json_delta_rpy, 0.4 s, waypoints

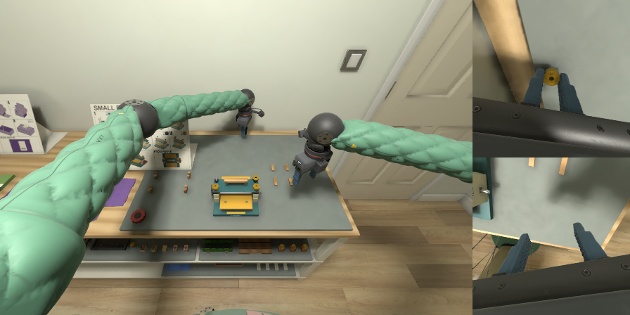R 545 -241 169, 0 0 -100, 44 -90 0, 65. L 963 -48 44, 0 0 -100, -93 37 0, 23. Base. Camera 148 -5 670, 71 0 -71, 0 -100 0

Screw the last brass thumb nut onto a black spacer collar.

{"right": {"position": {"x": -0.8, "y": 0.8, "z": 0.7}}, "left": {"position": {"x": -83.3, "y": 25.9, "z": 37.3}, "rotation": {"roll": -0.2, "pitch": 0.2, "yaw": 31.2}, "grip": 0.09}}
